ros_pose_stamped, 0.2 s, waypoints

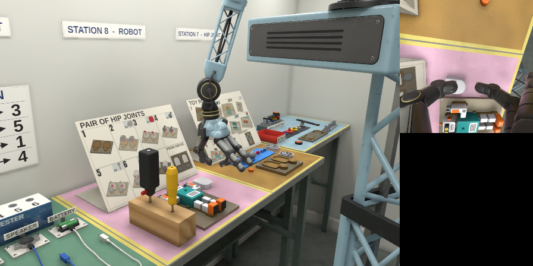R 599 61 78, -8 -9 -99, -87 -47 11, 34, tips 0 -30 158, 30 124 157, 0 27 160, -30 124 157. Camera -384 599 510, 87 -42 -27, -43 -90 1
pose: {position: {x: 0.5993, y: 0.0607, z: 0.0780}, orientation: {x: 0.858, y: -0.510, z: -0.012, w: 0.060}}
gripper: {position: 0.0338}
thumb: {thumb_x: 0.0000, thumb_y: -0.0297, thumb_z: 0.1578}
index: {index_x: 0.0303, index_y: 0.1243, index_z: 0.1572}
middle: {middle_x: 0.0000, middle_y: 0.0274, middle_z: 0.1601}
ring: {ring_x: -0.0303, ring_y: 0.1242, ring_z: 0.1573}

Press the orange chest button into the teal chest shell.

pose: {position: {x: 0.6143, y: 0.0061, z: 0.0769}, orientation: {x: 0.860, y: -0.507, z: -0.004, w: 0.053}}
gripper: {position: 0.0341}
thumb: {thumb_x: 0.0000, thumb_y: -0.0301, thumb_z: 0.1579}
index: {index_x: 0.0303, index_y: 0.1242, index_z: 0.1573}
middle: {middle_x: 0.0000, middle_y: 0.0275, middle_z: 0.1601}
ring: {ring_x: -0.0303, ring_y: 0.1245, ring_z: 0.1570}
